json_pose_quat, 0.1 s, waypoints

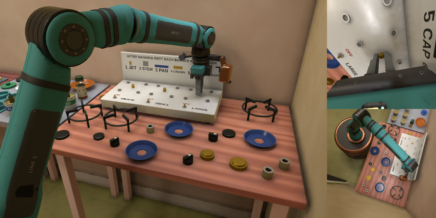R 886 -58 71, 0 0 -100, 96 28 0, 17. Camera 45 -569 522, 67 56 -48, 63 -77 -2
{"arm": {"position": [0.886, -0.058, 0.071], "rotation": [0.001, -0.602, -0.799, 0.001], "gripper": 0.017}}

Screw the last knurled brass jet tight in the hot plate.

{"arm": {"position": [0.893, -0.063, 0.071], "rotation": [0.001, -0.570, -0.822, 0.000]}}
